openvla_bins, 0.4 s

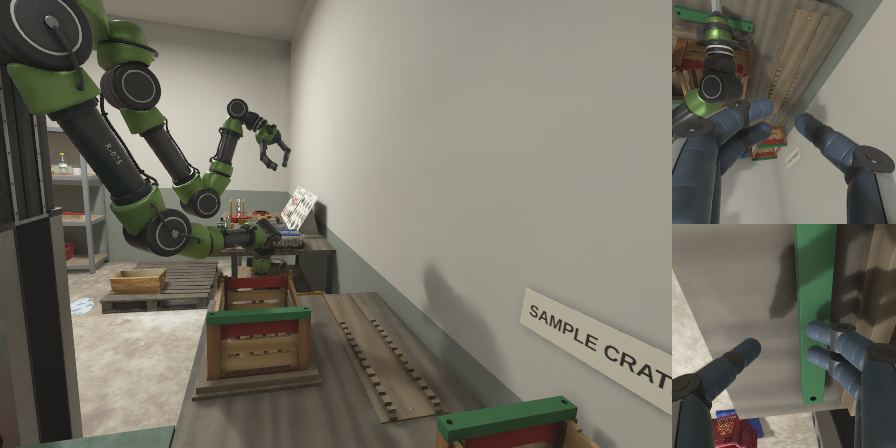R -261 241 1098, -13 99 11, 26 14 -96, 38, tips 0 -28 145, 12 27 147, -12 26 146. L -199 -209 1156, 37 92 -17, 87 -28 40, 18, tips 0 18 145, 12 -17 146, -12 -17 146. Base. Camera 490, 6 -98 -18

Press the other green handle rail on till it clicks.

128 128 128 128 128 128 75 128 128 128 128 128 128 128 128 128 128 128 129 128 128 128 37 128 128 128 128 128 128 128 128 128 128 128 128
